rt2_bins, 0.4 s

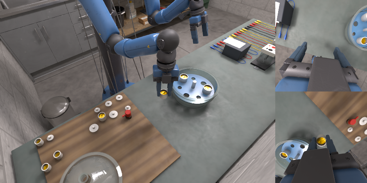R 599 -227 154, 11 -13 -99, -72 -70 1, 34. L 509 209 184, 39 0 -92, 0 -100 0, 94. Base. Camera 850 -601 663, -49 44 -75, 71 70 -5

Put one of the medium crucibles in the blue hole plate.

0 154 197 141 128 129 107 179 128 128 128 128 128 128 0 128 128 128
